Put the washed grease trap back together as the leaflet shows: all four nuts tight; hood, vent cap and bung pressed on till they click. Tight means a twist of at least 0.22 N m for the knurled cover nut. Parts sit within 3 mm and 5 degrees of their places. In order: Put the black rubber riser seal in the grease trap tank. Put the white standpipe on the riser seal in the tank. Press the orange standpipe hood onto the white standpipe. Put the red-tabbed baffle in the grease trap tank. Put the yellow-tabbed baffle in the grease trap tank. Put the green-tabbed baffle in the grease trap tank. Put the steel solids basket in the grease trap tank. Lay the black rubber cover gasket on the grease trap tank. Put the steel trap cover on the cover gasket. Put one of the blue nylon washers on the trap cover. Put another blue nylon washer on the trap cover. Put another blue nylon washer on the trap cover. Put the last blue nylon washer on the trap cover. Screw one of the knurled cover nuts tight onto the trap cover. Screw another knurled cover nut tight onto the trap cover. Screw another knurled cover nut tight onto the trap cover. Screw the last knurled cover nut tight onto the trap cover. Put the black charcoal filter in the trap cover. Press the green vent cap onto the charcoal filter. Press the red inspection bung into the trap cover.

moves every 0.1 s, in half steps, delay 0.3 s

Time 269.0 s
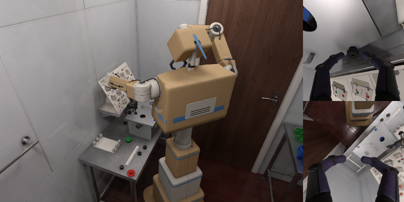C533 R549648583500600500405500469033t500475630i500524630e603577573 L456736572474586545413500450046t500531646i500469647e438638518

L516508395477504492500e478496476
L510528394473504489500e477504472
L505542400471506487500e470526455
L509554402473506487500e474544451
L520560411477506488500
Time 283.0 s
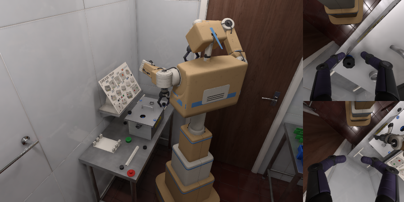C533 R579648618500600500405500469033t500475630i500524630e633577609 L530739601500600500408500461036t500527646i500474647e495639572

L465498491t500494499
L472496431t500498500
L497496405e440494478
L526498440
L538498504i500508498
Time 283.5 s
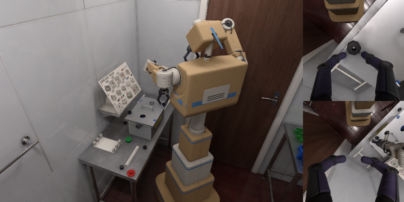C533 R579648619500600500405500469033t500475630i500524630e633577609 L525739606500600500408500461039t500527646i500471647e495639572

L528498563
L504498589i500501500
L477498550
L465498493t500494499i500499500
L470498433
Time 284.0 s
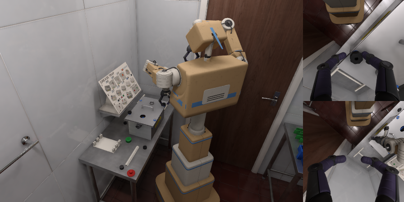C533 R579648619500600500405500469033t500475630i500524630e633577609 L529739608499600499408499460041t500532647i500474646e502639574

L497496407e440496478
L526498440e488500495
L538498502i500509499e537504513
L530498563i500503500e566504522
L504498587
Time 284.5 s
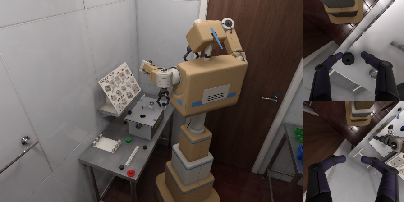C533 R579648619500600500405500469033t500475630i500524630e633577609 L527739598500600501408500461039t500526646i500471647e492639571

L475496552t500499500
L465498493t500494499
L472498433
L497496405
L526498440
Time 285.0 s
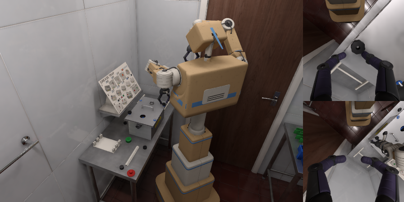C533 R580648619500600500405500469033t500475630i500524630e633577609 L526739609500600500408500461037t500527646i500474647e499639573

L538498502i500509498
L529498561i500503499
L504498587i500501500
L475498552t500499500e522496506
L464498495t500494499e472490493
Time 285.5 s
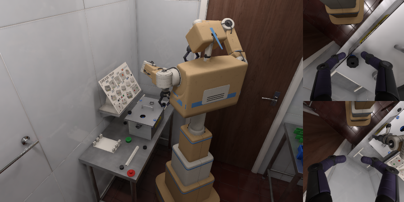C533 R579648619500600500405500469033t500475630i500524630e633577609 L530739605499600499408499461041t500531647i500474646e498640573

L472496433
L499496407
L526498440
L538498502i500508498
L529498561i500503499
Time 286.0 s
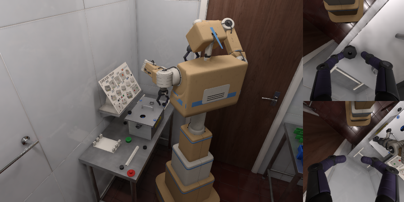C533 R579648619500600500405500469033t500475630i500524630e633577609 L526739600500600500408500461043t500527646i500467648e492639570

L502498589i500501500
L475496554t500499500
L465498491t500494499
L474498433e434492480
L499496407t500499500e444496481
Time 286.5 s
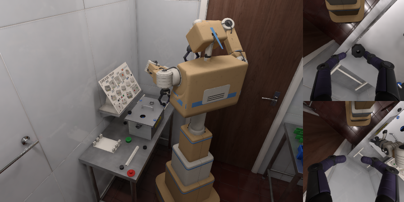C533 R579648619500600500405500469033t500475630i500524630e633577609 L527739610500600499408499461037t500527646i500474647e502640574

L526498440t500501500e488502495
L538498504t500501500i500508498
L528500563i500503499
L502498587i500501500
L475496550t500498500
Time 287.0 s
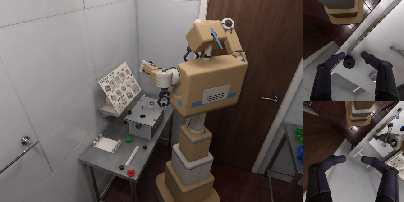C533 R579648618500600500405500469033t500475630i500524630e633577609 L529739599500600500408500461037t500527646i500473647e495640572

L463496493t500493499
L472498433t500497500
L494498409t500499500e438496476
L512498455e488498495
L514498519t500501500i500509498
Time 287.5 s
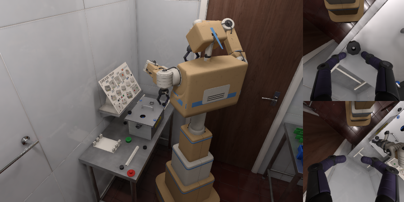C533 R579648619500600500405500469033t500475630i500524630e633577609 L525739606500600500408500461038t500526646i500471647e495640571

L515498538i500506499
Li500505499
L502498502i500502500
Li500499500
L499496490
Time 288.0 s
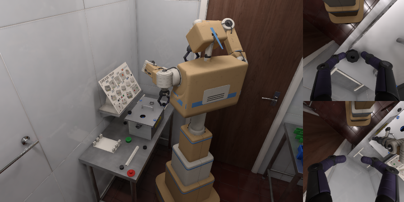C533 R579648619500600500405500469033t500475630i500524630e633577609 L528740604500600500408500461035t500527646i500475646e497640572

L491496465
L487496447
L509498469
L531498513
L526498563
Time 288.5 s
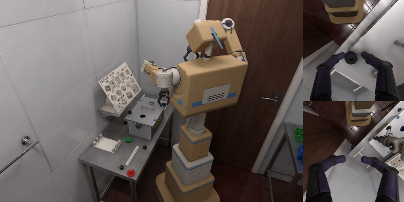C533 R579648619500600500405500469033t500475630i500524630e633577609 L527739599500600500408500461039t500527646i500472647e492640570

L502498587
L477496550
L465496493t500494499
L472496433t500498500e434490480
L497496407e440494478
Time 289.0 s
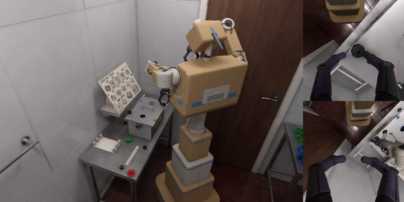C533 R580648619500600500405500469033t500475630i500524630e633577609 L527740610500600499408499461038t500528646i500474646e502641573

L525498442500500500500e488502495
L538500502i500509499
L530500561i500503500
L504498587
L475496554
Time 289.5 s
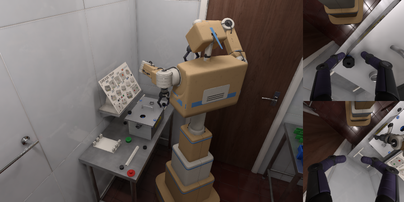C533 R579648618500600500405500469033t500475630i500524630e633577609 L529739600500600501408500460037t500527646i500473647e495640571

L462496495t500494499
L472498433
L499496405
L526498438e488504495
L538498502i500509498e539498516
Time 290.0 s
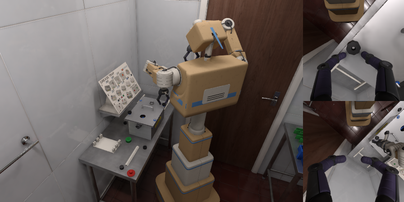C533 R579648619500600500405500469033t500475630i500524630e633577609 L525739603500600501408501460043t500527646i500467648e495640571

L528498563i500503499
L502498589
L475496552i500499500
L465498493
L472498431
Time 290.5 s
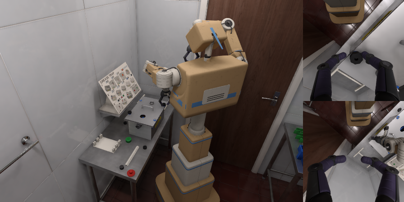C533 R579648619500600500405500469033t500475630i500524630e633577609 L529740610500600500408500460039t500530647i500474646e501640573

L499496405
L525498442i500503500
L538498502i500509499
L528498563i500503500
L504498587
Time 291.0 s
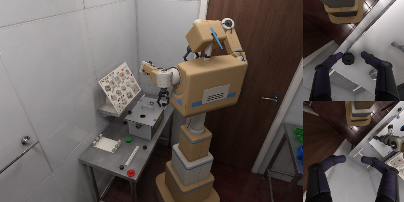C533 R579648618500600500405500469033t500475630i500524630e633577609 L528740598500600501408500461038t500527646i500472647e492641570

L475498554t500499500
L465498493t500494499e470492493
L472498431e434490480
L499496405t500500499
L526498440
